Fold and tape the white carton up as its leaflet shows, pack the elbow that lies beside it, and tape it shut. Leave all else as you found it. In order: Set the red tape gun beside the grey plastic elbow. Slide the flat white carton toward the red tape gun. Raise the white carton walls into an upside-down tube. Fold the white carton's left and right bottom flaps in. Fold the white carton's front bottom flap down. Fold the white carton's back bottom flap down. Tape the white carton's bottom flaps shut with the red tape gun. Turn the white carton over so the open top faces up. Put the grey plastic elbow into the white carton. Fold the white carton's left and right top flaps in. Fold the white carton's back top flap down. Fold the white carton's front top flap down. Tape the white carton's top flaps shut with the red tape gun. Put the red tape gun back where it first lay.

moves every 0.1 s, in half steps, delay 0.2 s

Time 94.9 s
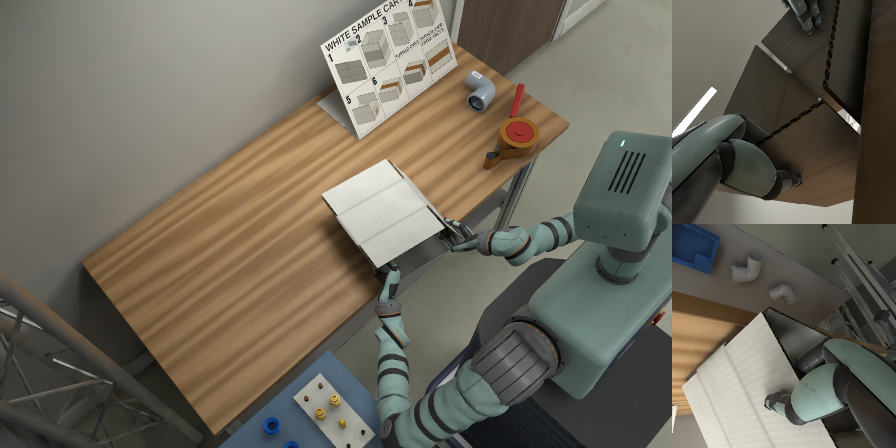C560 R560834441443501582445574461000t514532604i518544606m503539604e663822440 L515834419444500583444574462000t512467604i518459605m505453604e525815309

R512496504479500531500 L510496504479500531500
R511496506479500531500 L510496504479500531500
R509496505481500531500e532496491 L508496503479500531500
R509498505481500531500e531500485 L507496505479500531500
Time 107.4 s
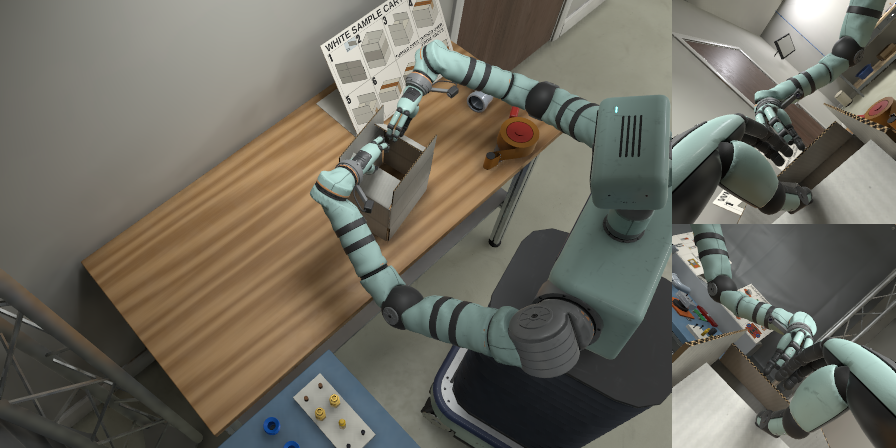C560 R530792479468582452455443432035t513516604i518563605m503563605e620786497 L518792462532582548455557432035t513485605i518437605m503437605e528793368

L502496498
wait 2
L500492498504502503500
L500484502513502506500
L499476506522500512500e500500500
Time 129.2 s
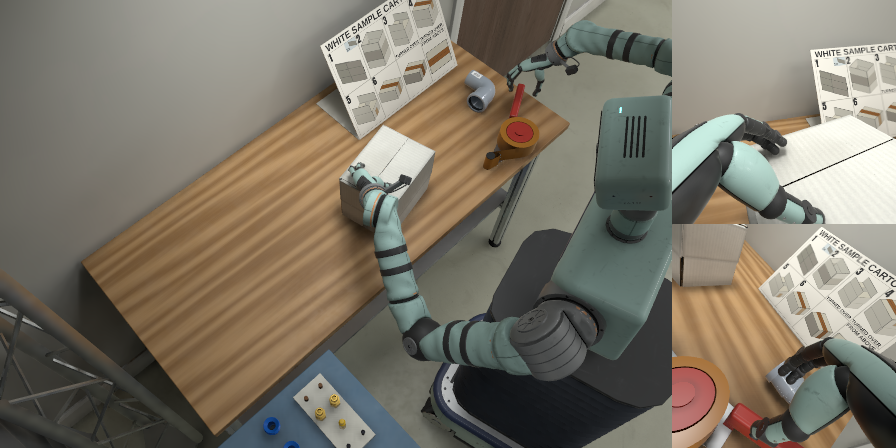C560 R622822539491597476406500533052t513507605i518571605m504571605e697759495 L516807459537574556578508438071t513503605i518419605m504419605e538810357

Rt500499500i500502500m500501500 Lt483499497
Rt500494501i500508501m500505501 Lm499500501
Rt500488500i500513501m500511501
Rt500485498i500511499m500515500
Ri500509498m500513499
hold
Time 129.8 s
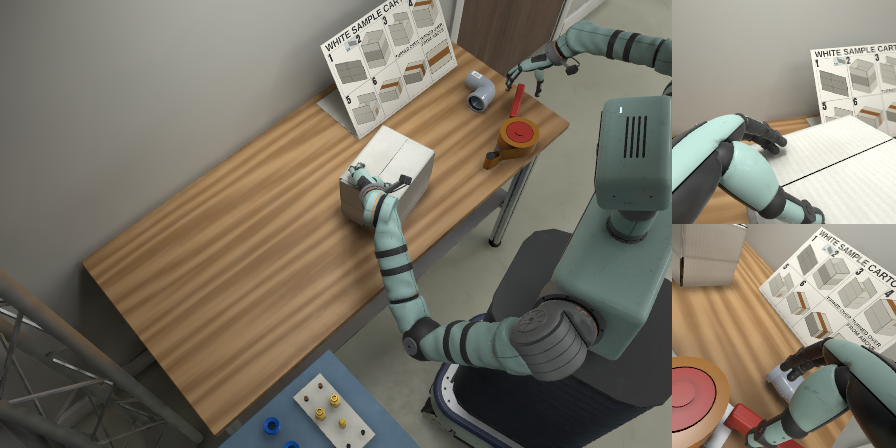C560 R622822539491597476406500534070t513498605i518582606m504579606e697759495 L516807459537574557579508439071t513503605i518419605m504419605e538810357

Lm499500500
hold
Rt500499500 Lt483499497
hold
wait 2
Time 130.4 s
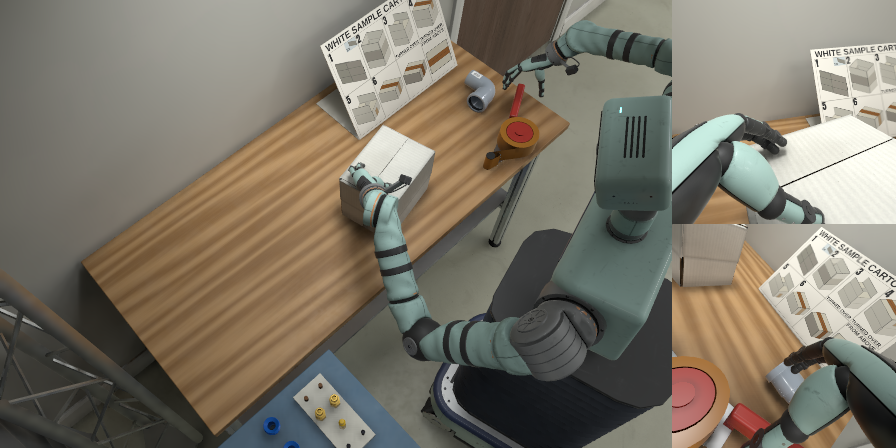C560 R622822539491597476406500534081t513489603i518589604m503590605e697759495 L516807459537574556578508438071t513503604i518419605m504419605e538810357

R498524498t500502501i500495501m500497500 Lt484499497
R498550498t500508501i500489501m500492500 Lm498501501
R496558497t500511501i500485501m500488500
R496558497t500512500i500489500m500488500 Lt484498498
R498556498t500510500i500496500m500493500
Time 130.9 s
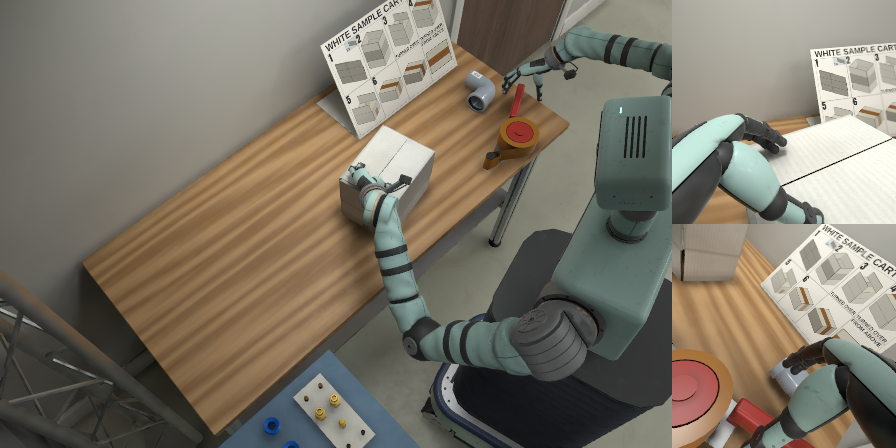C560 R622828539491597476406500533080t513492604i518583605m503586605e696764495 L516807459537574556578508438072t513503604i518419605m504418605e538810357

R498554498t500505500i500498500m500495500
R498544498t500504500i500497500m500499500
R498530500t500509500i500492500m500497500 Lm499501500
R500516500t500502500i500499500m500499500
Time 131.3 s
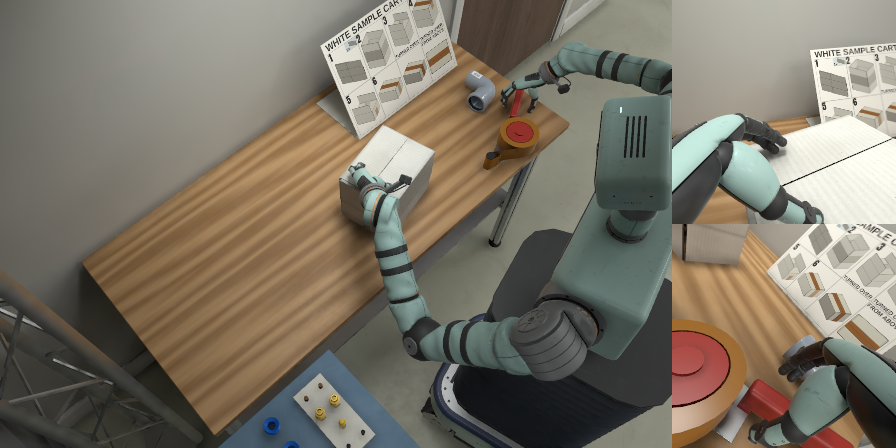C560 R622841539491597475406500533057t513505604i518573605m504575605e694774494 L516807459537574556578508438071t513502604i518419605m503418605e538810357

Rt500499500i500502500m500498500
hold
R498496498
Rt500503500i500497500m500497500 Lt484499498m499502500
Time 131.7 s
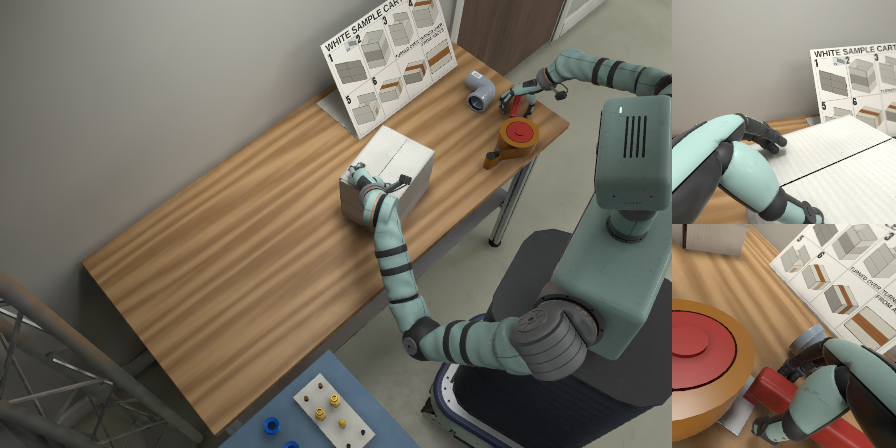C560 R622846539491597476406500533050t513509604i518570605m504573605e693778493 L516807460537574556578508438071t513503604i518419605m503418605e538810357

Rt500505500i500495500m500495500 Lm499502501
Rt500505500m500495500
Rt500505500i500495500m500495500 Lt484498498
Rt500504500i500495500m500495500
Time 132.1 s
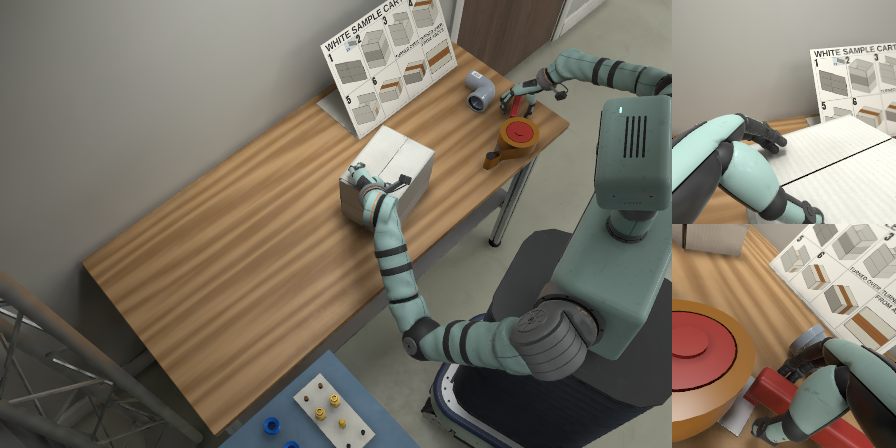C560 R621846539491597476406500534047t513510604i518569605m504570605e693778493 L516807460537574556578508438071t513503604i518419605m504418605e538810357

Rt500504500i500495500m500495500
Rt500504500i500495500m500495500 Lm498502500
Rt500504500i500495500m500495500
Rt500504500i500495500m500495500
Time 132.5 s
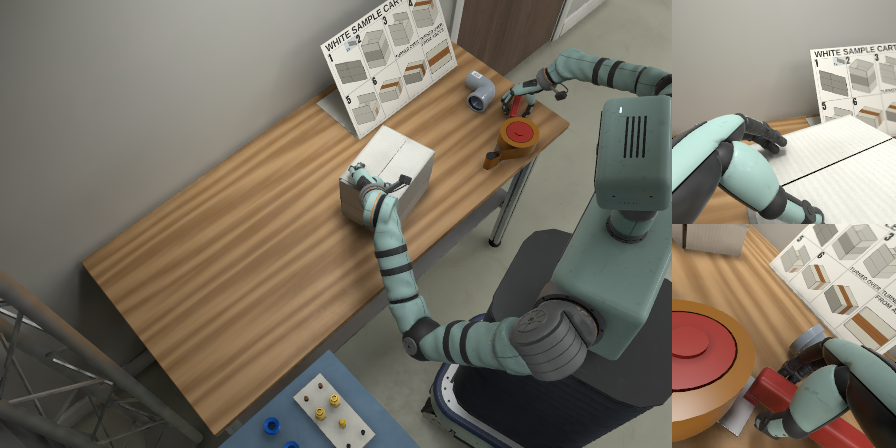C560 R622846539491597476406500533036t513515604i518563605m504563605e693778493 L516807459537574556578508438071t513502604i518419605m504419605e538810357

Rt500504500i500494500m500495500 Lt484498498
Rt500504500i500499500m500495500
Rt500504500i500501500m500495500
Rt500504500m500497500
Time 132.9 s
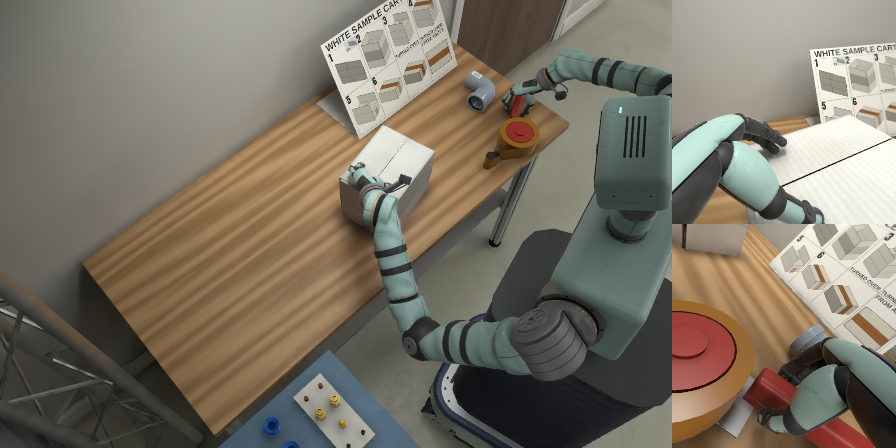C560 R621846539491597476406500533026t513519604i518557606m504557605e693778493 L516807460537574556578508438071t513503604i518419605m504419605e538810357

Rt500505500m500501500
Rt500504499i500496499m500498499
Rt501513496i500489497m500494498 Lm498502501
Rt502522492i499484495m500490496
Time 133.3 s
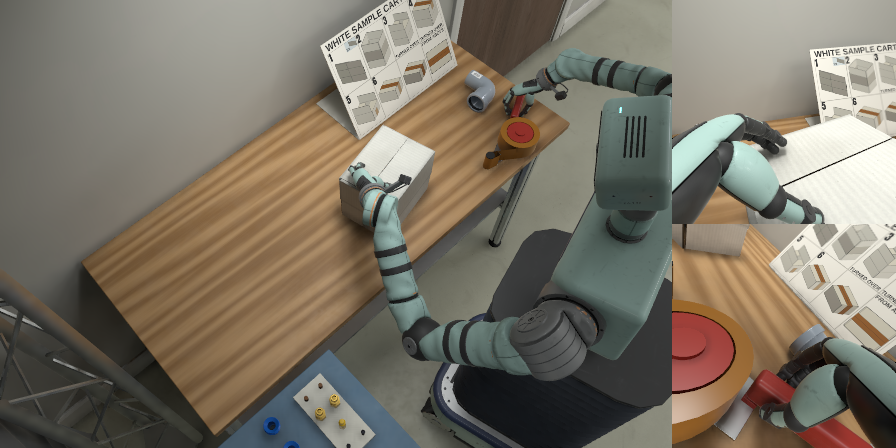C560 R622846539491597476406500533021t513523605i518558606m504555606e693778493 L516807460537574556578508438071t513503605i518419605m503419605e538810357

Rt502525490i499484494m500489495
Rm500489496
R498494498
R497480495509500497500i500485495
R495466491517500493500e517446505
R496458487522500491500
